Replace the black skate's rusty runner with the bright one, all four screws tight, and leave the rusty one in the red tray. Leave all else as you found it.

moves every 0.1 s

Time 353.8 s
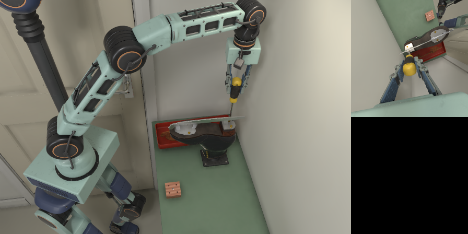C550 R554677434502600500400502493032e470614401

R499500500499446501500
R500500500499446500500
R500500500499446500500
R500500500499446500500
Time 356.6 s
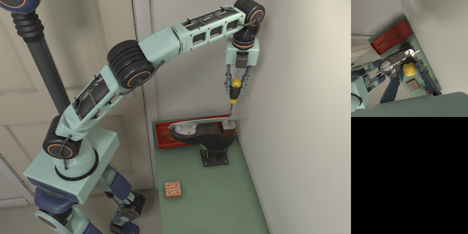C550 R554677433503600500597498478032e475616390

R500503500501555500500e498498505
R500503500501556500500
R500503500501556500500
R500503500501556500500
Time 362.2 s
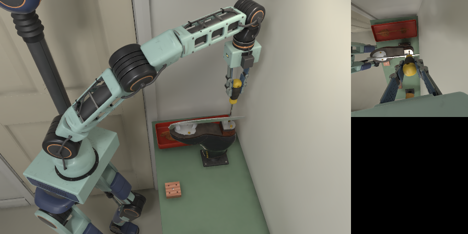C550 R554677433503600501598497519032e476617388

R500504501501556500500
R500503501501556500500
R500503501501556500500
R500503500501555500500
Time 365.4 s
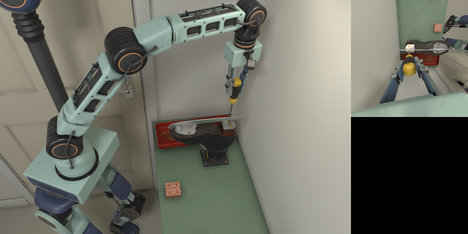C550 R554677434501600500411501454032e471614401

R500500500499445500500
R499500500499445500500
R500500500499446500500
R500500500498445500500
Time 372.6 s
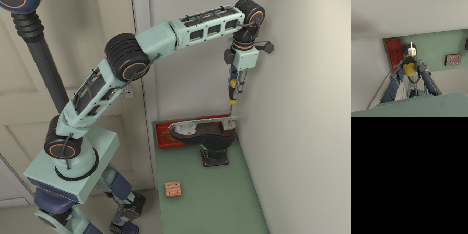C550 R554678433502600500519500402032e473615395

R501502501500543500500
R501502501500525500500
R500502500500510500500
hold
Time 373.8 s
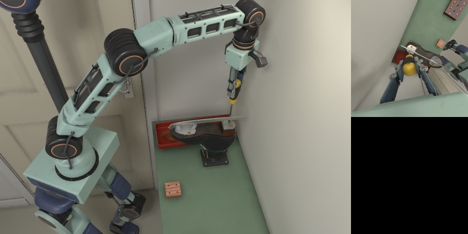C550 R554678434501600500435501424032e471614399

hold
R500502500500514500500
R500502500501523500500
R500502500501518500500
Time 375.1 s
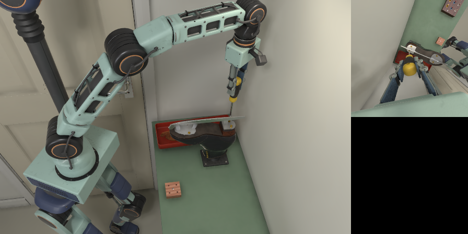C550 R554675434501600500433501426032e471614399

R499488501499463501500
R499487500499458501500
R500487501499457500500
R500486501499457500500e505503495
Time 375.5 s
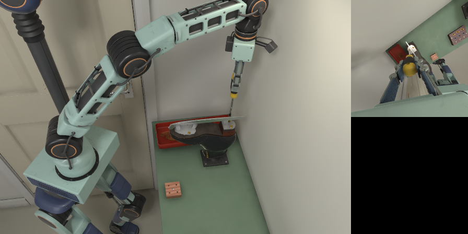C550 R554670434501600499487500401032e473615398

R500486501499456500500
R500488500499456500500
R500488499499457500500
R501490496499456500500
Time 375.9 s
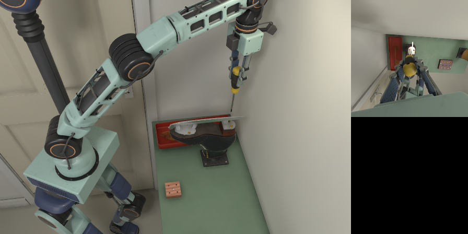C550 R554664434502600500551498414032e475616397

R501494493499456501500
R502497490499456501500
R502500487498457500500
R501501487498456500500
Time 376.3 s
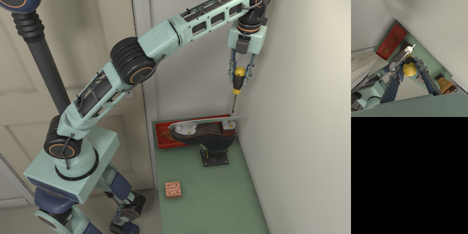C550 R554663429502600499594497465032e476617394

R501501488499456500500
R502505491499456500500
R502508494499456500500
R501511498499457501500
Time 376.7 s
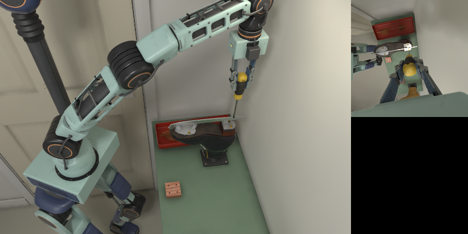C550 R555665425503600500595497530032e475616389

R500513501499456501500
R500514501499455500500e503503489
R500513501499456500500e504503488
R500512501499457500500e504503490
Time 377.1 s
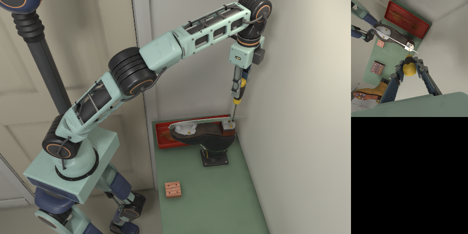C550 R555670426503600501556498583032e476617384

R500512501499461500500
R500511501499472500500
R500508501500483500500
R500504500500492500500
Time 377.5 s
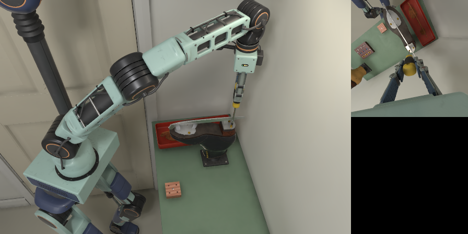C550 R555675426503600501515499599032e477618381

R500501500
hold
hold
hold
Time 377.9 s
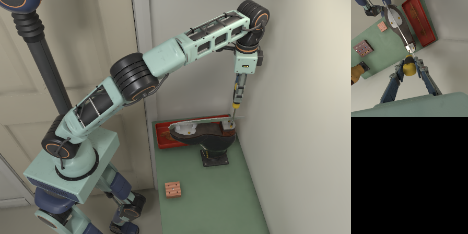C550 R555675426503600501513499599032e477618381

R499498500
R499498501
R500500501
R500502500
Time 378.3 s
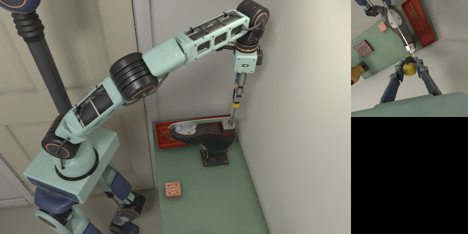C550 R555675426503600501513499599032e477618381

R500503500
R500503500
R500503500
R501504500500501500500
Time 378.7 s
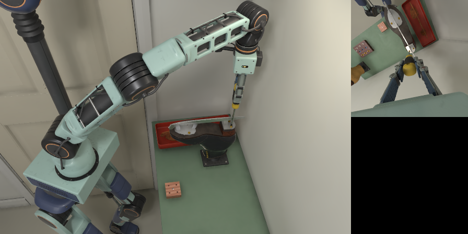C550 R555676426503600501513499599032e477618381

R501504500501509500500
R501504500501518500500
R501504500501522500500
R500503500501524500500
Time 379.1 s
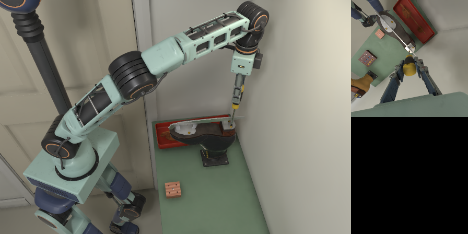C550 R555676426503600501539498592032e477618382

R500503500501526500500
R500503500501529500500
R500503501501539500500
R500503500501550500500
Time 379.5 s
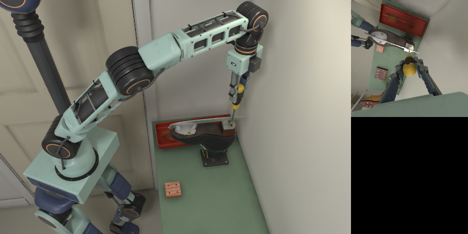C550 R555676426503600500580497560032e475616384

R500503500501554500500
R500503500501555500500
R500503500501554500500
R500503500501555500500
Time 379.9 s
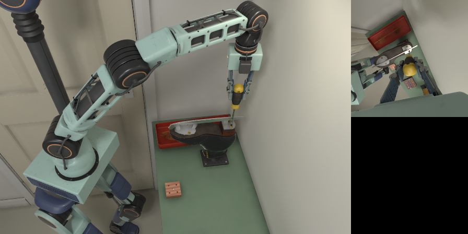C550 R555677426503600500598497481032e473614388

R500502500501556500500
R500502500501555500500
R500502500501555500500
R500502500501555500500
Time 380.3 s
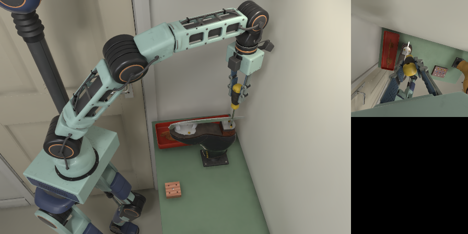C550 R555677426502600499552498415032e472613392

R500502500501554500500e499500504
R500502500501554500500
R500502500501555500500
R500502500501555500500
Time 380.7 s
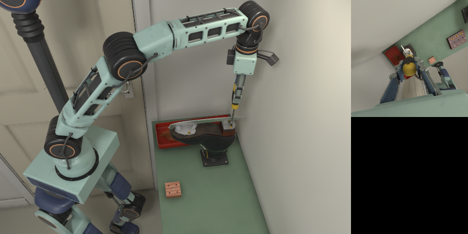C550 R555677426501600500473500404032e471613394

R500502501501555500500
R500502500501555500500
R500502500501555500500
R500502500501555500500
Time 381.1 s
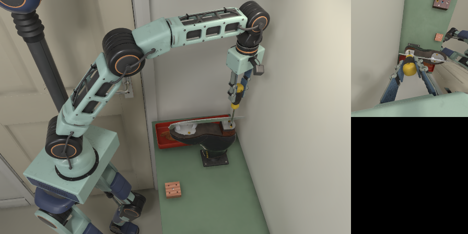C550 R555677427501600500411501455032e470613397

R500502500501555500500
R500502500501555500500
R500502500501554500500
R500502500502554500500
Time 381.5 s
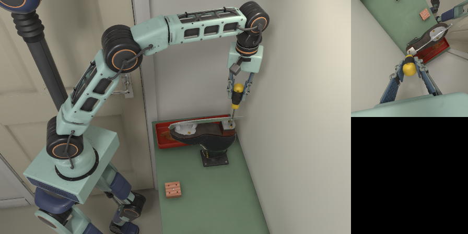C550 R555677426502600501406502535032e469612400

R501502500501545500500
R501502501501532501500
R501502501501517501500
R500502500500506500500
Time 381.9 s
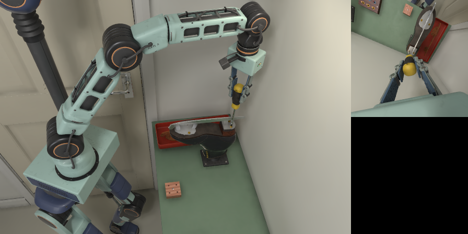C550 R555677426502600501428501569032e468612402

hold
hold
R500499500500499500500
R500498500500496500500
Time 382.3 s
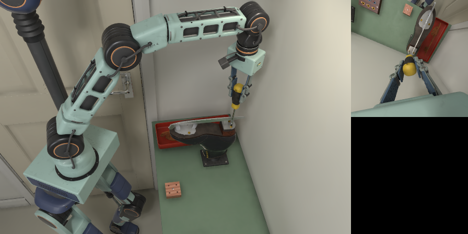C550 R555677426502600501427501569032e468612402

R500497500500483500500
R500499500500468500500
R500500500499456500500
R499500500498449500500
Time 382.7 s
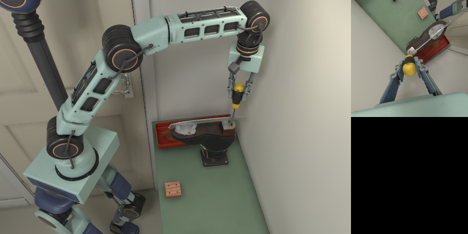C550 R555676427502600501402502522032e469612401

R499500500499446500500
R499500500499446501500
R500500500499446500500
R500500500499447500500
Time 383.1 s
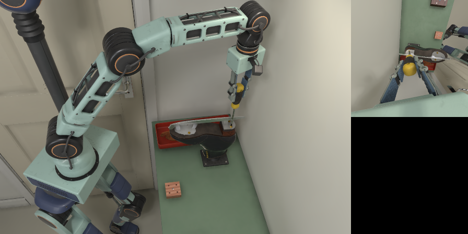C550 R555677427501600501418501443032e470613398

R499499500499446500500
R500500500498445500500
R500500500498446500500e504502490
R500500500499447500500
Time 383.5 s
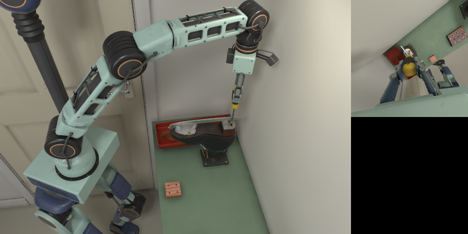C550 R555676427502600499487500401032e471613395

R500500499499446501500
R500500500499446501500
R500500500499445500500
R500500499499446500500
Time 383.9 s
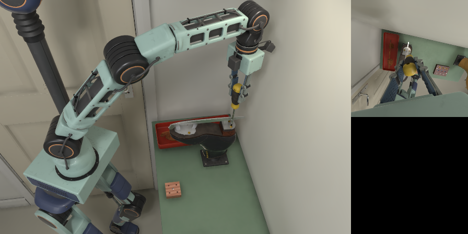C550 R555676426502600500564499423032e472614391

R500500499499446500500
R501501500498445500500
R500500500498446500500
R500500500499445500500
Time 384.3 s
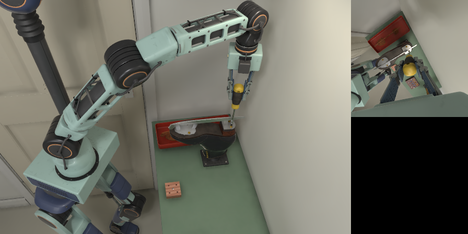C550 R555676426503600500600497495032e473614388

R500500500499446500500
R501500500499447501500
R501500501499453501500
R500500501499461500500
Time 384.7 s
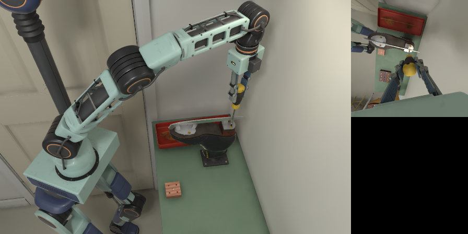C550 R555676426502600500576498565032e475616385

R500502500500477500500
R500504500500495500500
R500504500500516500500
R500504500501533500500
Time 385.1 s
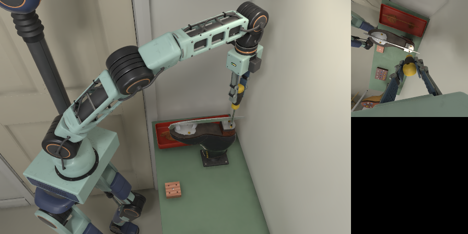C550 R555677426503600501579497561032e475616384

R500504500501545500500
R500504500501552500500
R500504500501554500500e498498505
R500503500501555500500
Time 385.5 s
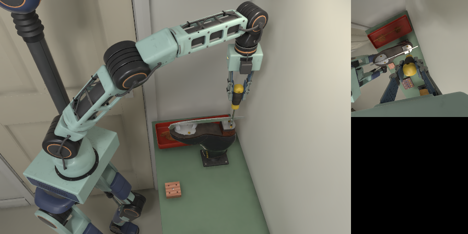C550 R555677426503600500599497490032e473614387

R500503500501555500500
R500503501501556500500
R500503500501556500500
R500503500501555500500
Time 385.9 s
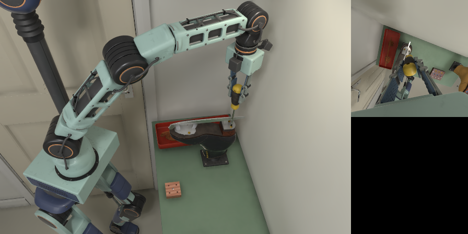C550 R554677426502600500560498420032e472613391

R500503500501556500500
R500503501501556500500
R500503500501556500500
R500503500502557500500
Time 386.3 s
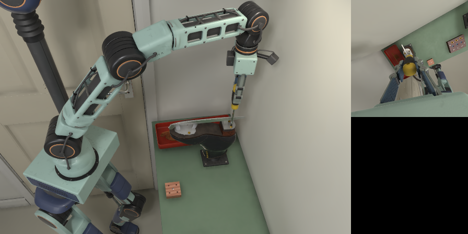C550 R554677426502600500480500402032e471613394

R500503500502556500500
R501503501501555501500
R501502501501555501500
R500502501501556500500
